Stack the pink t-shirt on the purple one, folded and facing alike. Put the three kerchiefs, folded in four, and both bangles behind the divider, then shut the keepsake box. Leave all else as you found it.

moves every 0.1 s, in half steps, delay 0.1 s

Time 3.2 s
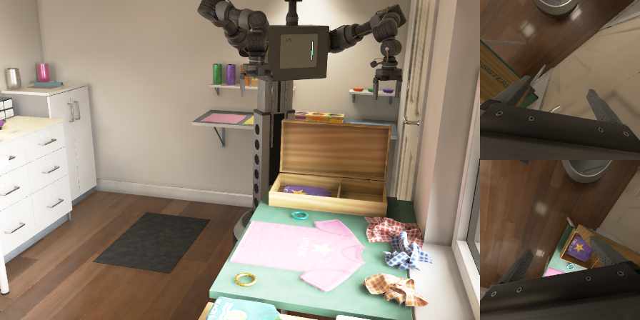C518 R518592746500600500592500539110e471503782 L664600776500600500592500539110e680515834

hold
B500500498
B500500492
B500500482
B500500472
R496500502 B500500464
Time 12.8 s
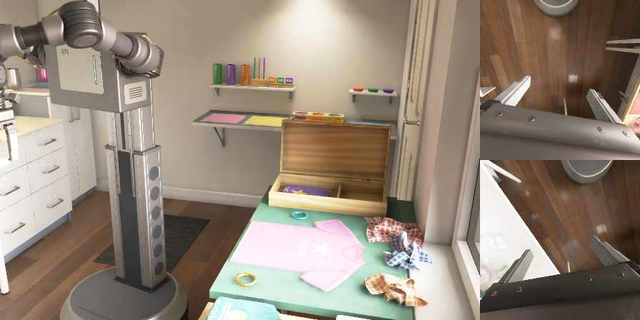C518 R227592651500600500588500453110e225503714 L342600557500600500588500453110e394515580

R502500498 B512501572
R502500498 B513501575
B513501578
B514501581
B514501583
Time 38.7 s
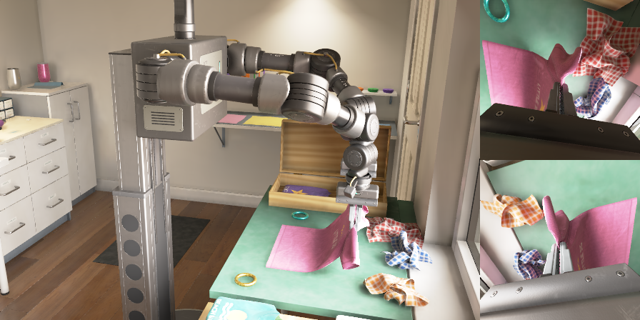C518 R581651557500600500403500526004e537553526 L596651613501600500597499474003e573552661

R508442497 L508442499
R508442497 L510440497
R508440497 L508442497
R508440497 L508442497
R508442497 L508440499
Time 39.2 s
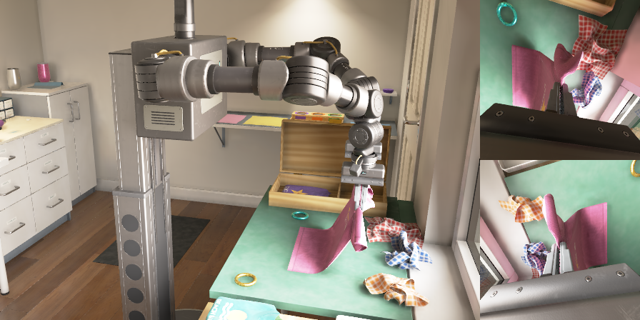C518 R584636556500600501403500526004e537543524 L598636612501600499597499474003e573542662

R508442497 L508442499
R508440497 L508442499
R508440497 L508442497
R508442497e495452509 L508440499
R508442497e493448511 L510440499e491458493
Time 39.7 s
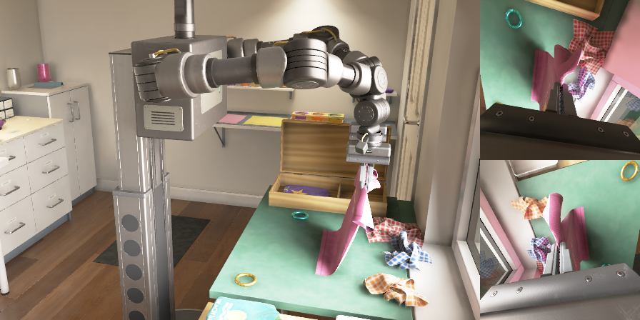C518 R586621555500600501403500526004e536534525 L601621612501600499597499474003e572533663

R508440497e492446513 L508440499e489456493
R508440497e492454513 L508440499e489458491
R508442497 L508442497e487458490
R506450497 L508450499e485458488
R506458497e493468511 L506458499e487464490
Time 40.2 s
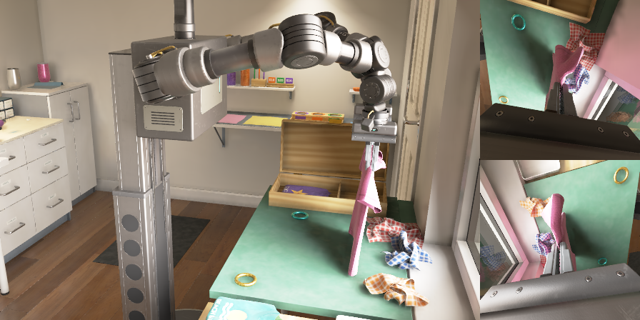C518 R588606555500600501403500526004e534522528 L603606611501600500597499474003e569522661

R504474498e495474511 L504474500
R502486500e495480507 L502486500
R500496500
hold
hold
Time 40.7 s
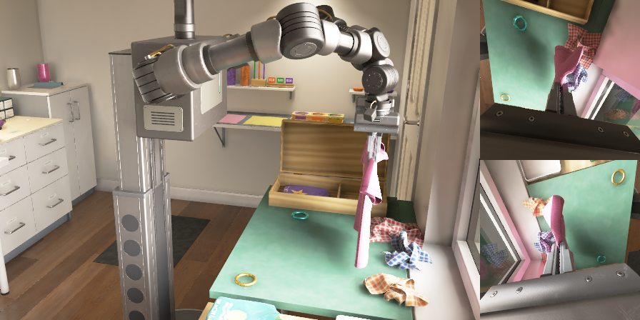C518 R589601554500600500403500526004e533516530 L604601611501600500597499474003e567517660

hold
hold
hold
hold
hold
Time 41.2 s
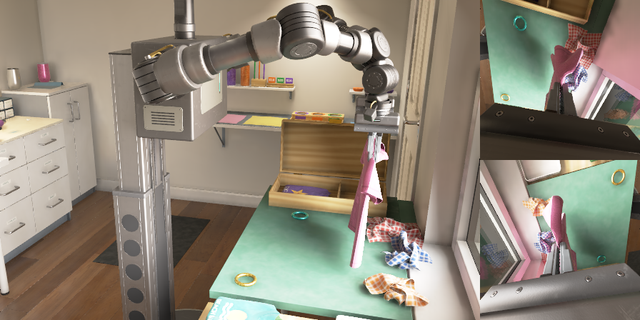C518 R589601554500600500403500526004e533516530 L604601611501600500597499474003e567517660

hold
hold
hold
hold
hold
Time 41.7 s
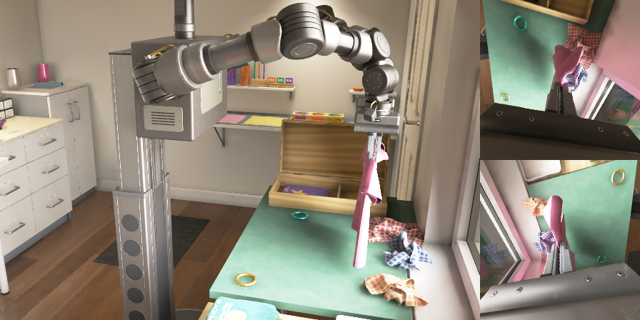C518 R589601554500600501403500526004e533516530 L604601611501600500597499474003e567517660

hold
hold
hold
hold
hold
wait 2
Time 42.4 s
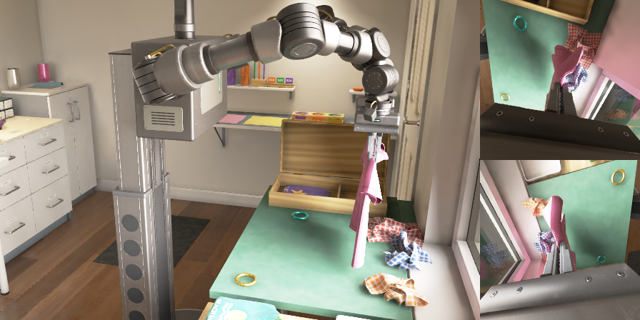C518 R589601554500600501403500526004e533516530 L604601611501600500597499474003e567517660

hold
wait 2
R502500500 L502498500
R504500498 L506498499
R510498497 L512498497
R517498496 L519500494
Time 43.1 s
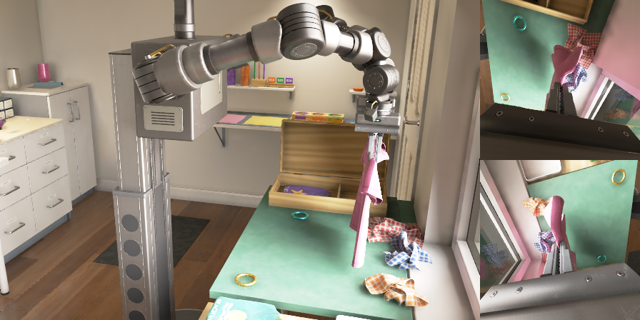C518 R590601554500600501403500526004e534516531 L605601611500600500597499474003e567517659

R523498495498500498500 L523500493
R521502494 L521504494502500502500
R504512498 L506512499
R483524504 L485522504500500500500
R463532508 L465532510
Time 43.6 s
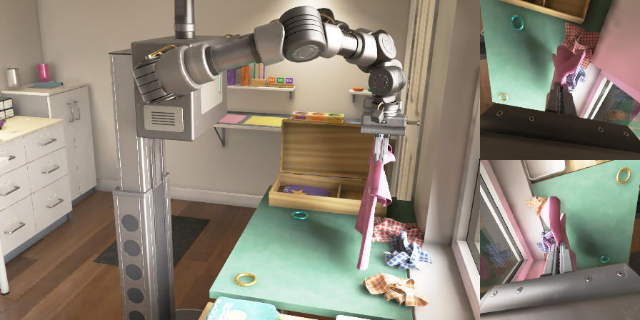C518 R593603553501600500403501526004e535518534 L608603610499600500597501474003e566519654

R450538512 L450538514
R446544516 L444544516
R444550516 L444548516
R446554514 L448552514
R448556514 L448554514e509522523
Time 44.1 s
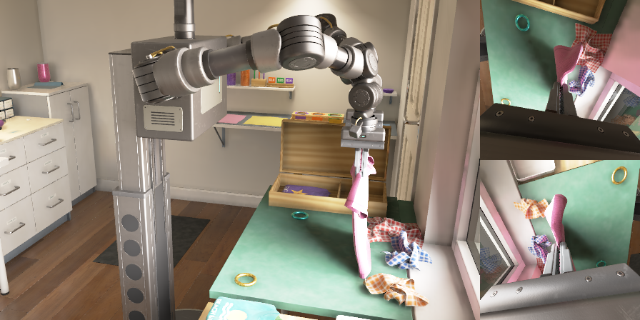C518 R579615557501600500403501526004e533524522 L594615613500600500597500474003e571525666

R448556512 L446558516e510528521
R446556514 L446556516e510532521
R446554514e501528488 L448556514e508536515
R448556514 L450556514
R448558514500498502500 L448558516
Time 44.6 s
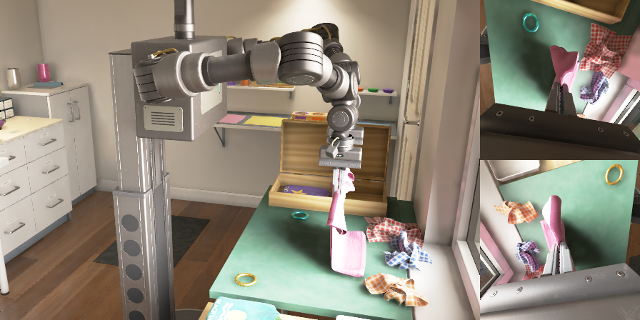C518 R567628560501600500403501526004e533530518 L582628616500600500597500474003e573531670

R448556512 L448556516
R446556512 L446556514
R446556512 L446556514
R448558514 L446556514
R448556514 L450554514
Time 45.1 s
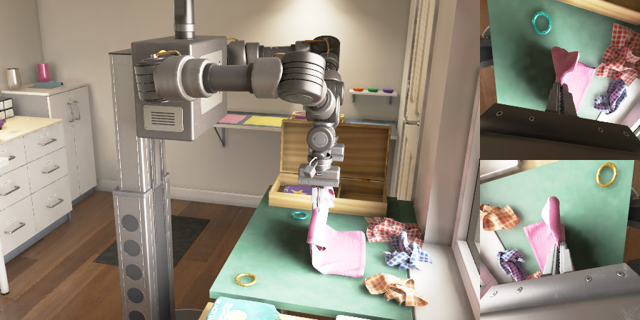C518 R554643564500600500403500525004e533540516 L569642620500600500597500474003e574541672

R448556514e503542506 L448556516e501540492
R448556514e503544508 L448556516
R448556514e503546510 L446556514
R446558514e501550508 L448556514
R446558512 L448558514
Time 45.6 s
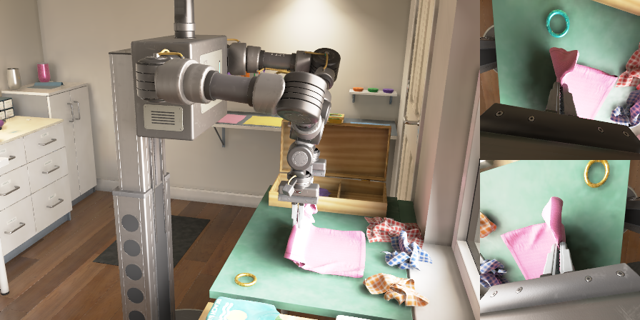C518 R541657567500600500403500525004e534552517 L555657623500600500597500474003e574552671

R448556514 L448556514
R450554514 L448554514
R450554514 L450554516
R452548511 L454550515
R457546509 L456546511
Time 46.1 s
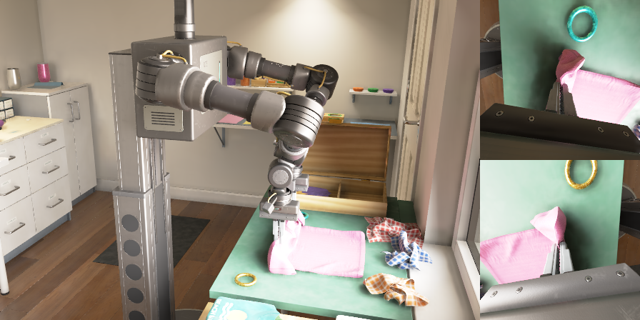C518 R528672571500600500403500525004e534566520 L543671627500600500597500474003e572566669

R465540510 L463538508
R469536508 L469534508
R471532507e484548500 L473532509
R473530507e482548498 L473532509
R475528505 L475528507
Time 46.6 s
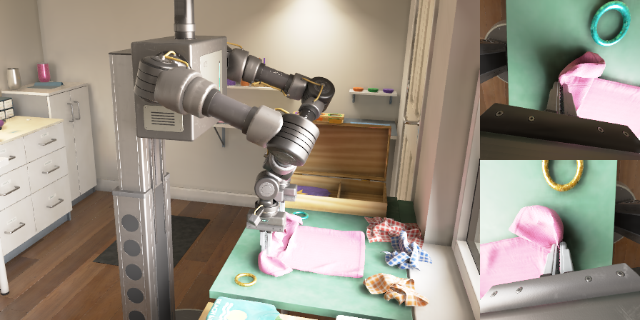C518 R519681573500600500403500525004e531577522 L534681629500600500597500474003e569577668

R479522506 L479522506
R485516504 L487516505e491526509
L494508503e490524513
R498502500 Le495514509
hold
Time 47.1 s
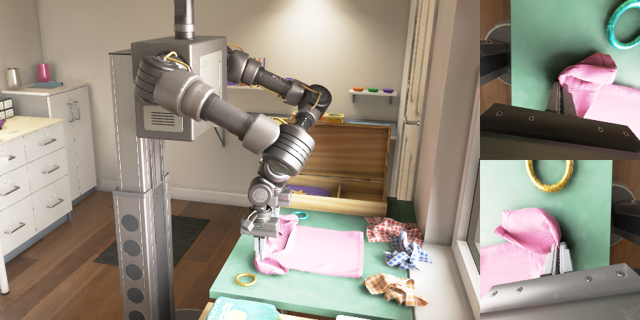C518 R516685574500600500403500525004e529584523 L530685630500600500597500474003e567584670

L500500500
hold
hold
R498500500500500500540 L498500502500500500540
R498500500500500500540 L498500502500500500540
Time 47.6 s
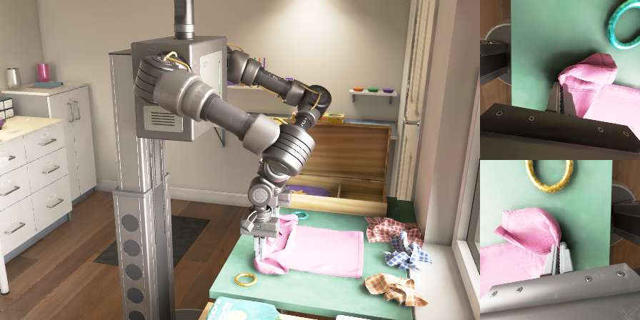C518 R515685574500600500403500525004e529584522 L530685630500600500597500474004e567584670

R494500501500500500540 L494500501502500500540
R489498505500500500528 L490500501502500500533
R487496507 L488498503
R485494506 L487494505
R485486504 L487486505
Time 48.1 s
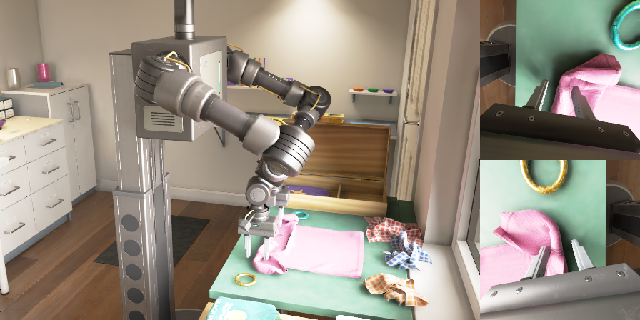C518 R513685574500600500403500525046e529585523 L528685631500600500597501474046e566585669

R488474503500502500500 L487476505
R494458501 L492460503
R496448500 L498448504
R503440494 L504440504
R508436487 L513436506
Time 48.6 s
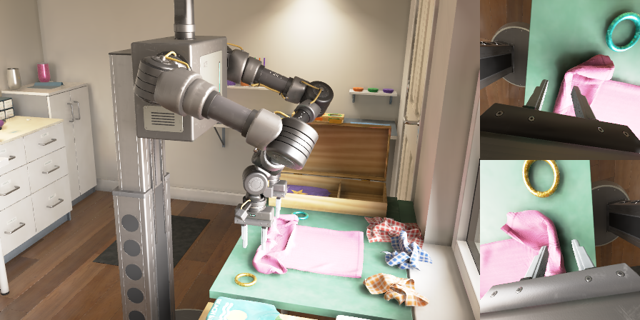C518 R511676575500600500403500526046e531580524 L526676632500600500597500474046e568581668

R523432477e513428479 L531432508
R534430466 L547430512
R543428459 L559426513
R546426455 L563426515e518416548
R548424455 L565426516e512416550
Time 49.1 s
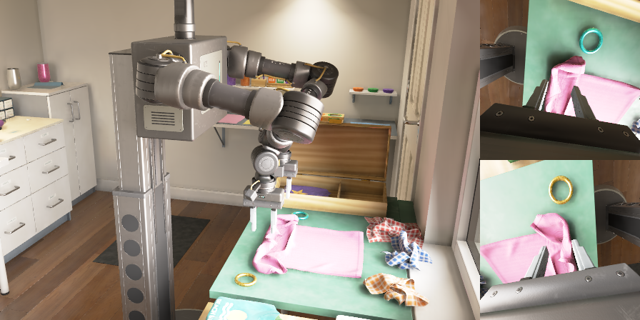C518 R519658567500600500404500526046e533563516 L537658635500600500597500474046e573564674

R546428455 L563428515e506422549
R543436461 L557434513
R534446468 L547446512
R525464479 L531464508
R514480487 L518482504
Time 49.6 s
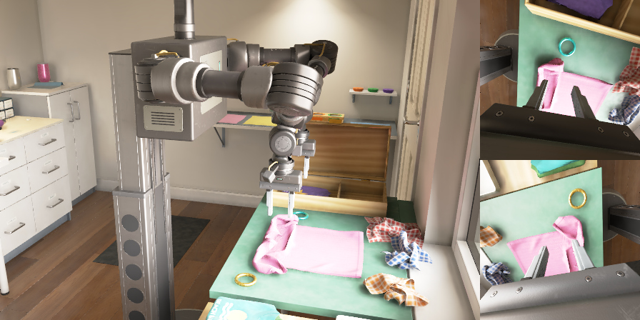C518 R529642557500600500403500526046e528545505 L551642638500600500597501474046e575546686

R505494495 L506494501
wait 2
R500500500
hold
R500502502500500500524 L498502500500500500524
R500504504 L496504498
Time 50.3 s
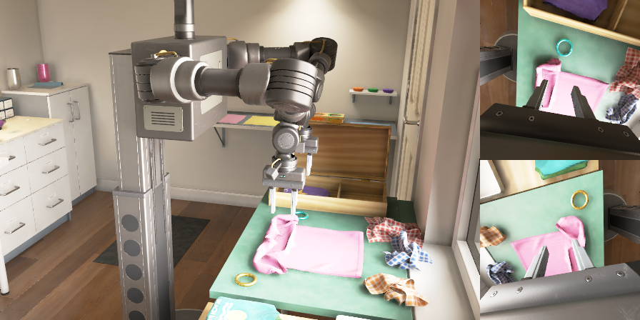C518 R530640556500600500403500526046e526543503 L552640638500600500597501474046e574544687

R497512512502500500500 L491514493498500500500
R493524523504500498500 L482526484496500500500
R488540537506500499500 L473540475494500501500
R484552547506500499500 L466550466492500501500
R484558552508498497500 L460558463492500501500
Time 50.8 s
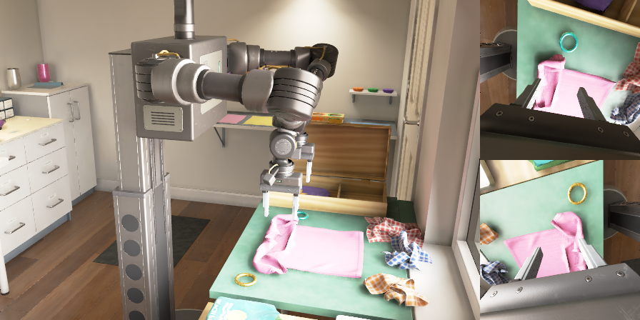C518 R528646562501600503403500526070e528548505 L548646634499600497597500474070e575549684

R484558554508498497500e512562532 L458560463492500503500
R484558554508500497500e510560531 L458560463490500503500
R484558554508500497500e506562531 L460558461490500501500
R486554551508500497500e503556525 L462554465492500501500
R487546543506500499500 L467546470494500501500
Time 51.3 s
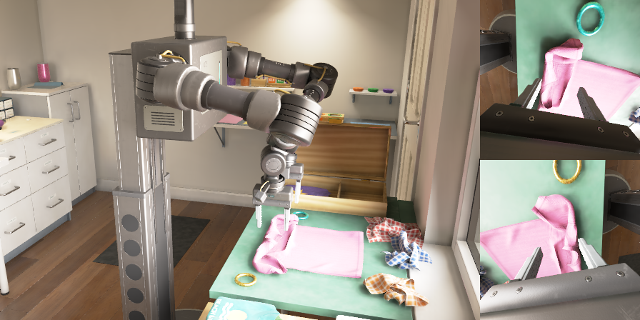C518 R524661576503599510403500525070e531564514 L538662625498599490597500474070e573565677

R491532529504500498500 L476532479494500501500
R494518517504500498500 L486518486
R497508508 L495508495
hold
L500500500
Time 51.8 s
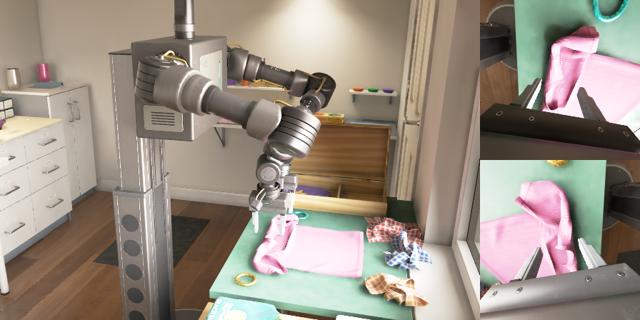C518 R523668581504599513403500526070e531572517 L533668621497599487597500474070e571574674

hold
hold
R500504502500500502492 L498504500500500500492
R500510502498500504500 L498512498502500502500e497502490
R501524506497500506492 L499524494506502503492
R503536510495500507492 L499534492508502503492
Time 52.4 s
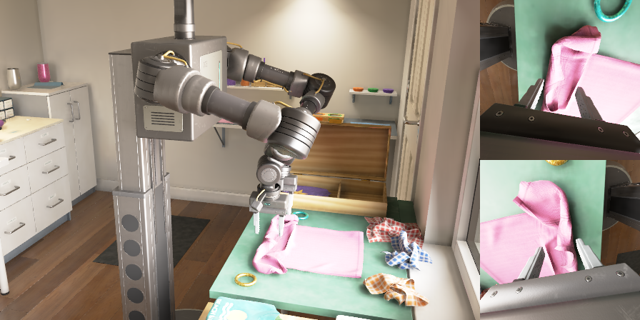C518 R523670582501599512403498525061e531573519 L533670620496599488597501474062e570575672

R503542512495500507500 L495540491509500505500
R501542510495500507492 L497542492507500505492
R501538508495500505500 L497538494505500505500
R499534506498500504494 L498534496504500502494
R500528502 L498528498
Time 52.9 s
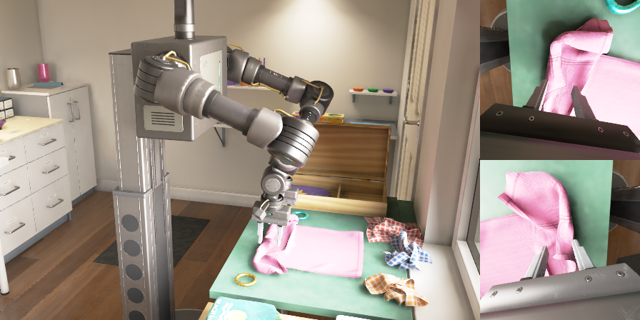C518 R523679584496600508404494526041e531579524 L532679618492600494596506474041e568580668

R500526500 L498526500
R502524500 L498524500
R500522500 L500522500
R498518500 L500516500
R500510500 L500510500
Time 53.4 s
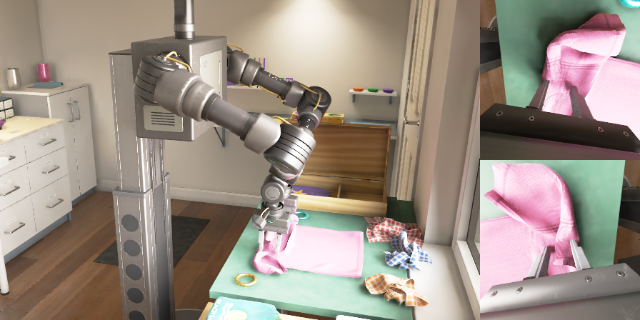C518 R523686584496600508404494525040e530584526 L532686618492600495596506474040e566585667

L500506500
hold
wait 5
R496502500500500500497 L498502502500500500497
R494502501 L494502503
R492502503 L492502503
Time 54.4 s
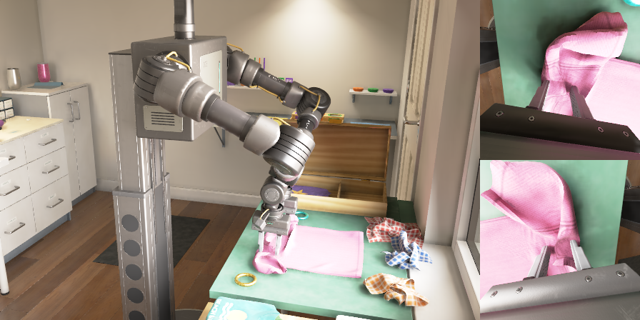C518 R523686584496600509404494526039e529585526 L532686618492600494596506474040e565586667

R492500503500500500497 L492502503500500500497
R490500503 L492502503
R490502503500500500497 L490502503502500500497
R492502503 L490502503
R492500501500500500497e503496506 L490502503500502500497
